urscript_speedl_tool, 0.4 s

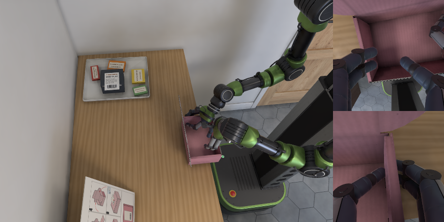R 154 1093 614, -70 71 2, -9 -12 99, 4, tips 0 -12 143, 12 11 146, -12 9 146. L 230 994 466, -24 97 -3, 14 7 99, 36, tips 0 27 145, 12 -26 147, -12 -26 146. Base. Camera 1123, 4 85 53, 100 -4 0

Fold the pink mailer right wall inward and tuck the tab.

speedl(in_tool([-0.001, -0.005, -0.007, -0.01, 0.01, 0.00]), a=5) # right
rq_move(255) # right
set_thumb([0.000, 0.000, 0.000]) # right
set_index([0.000, 0.000, 0.000]) # right
set_middle([0.000, 0.000, 0.000]) # right
speedl(in_tool([-0.007, -0.005, -0.004, 0.00, 0.01, 0.00]), a=5) # left
rq_move(183) # left
set_thumb([0.000, 0.000, 0.000]) # left
set_index([0.000, 0.000, 0.000]) # left
set_middle([0.000, 0.000, 0.000]) # left
set_base([0.029, -0.027, 0.002])
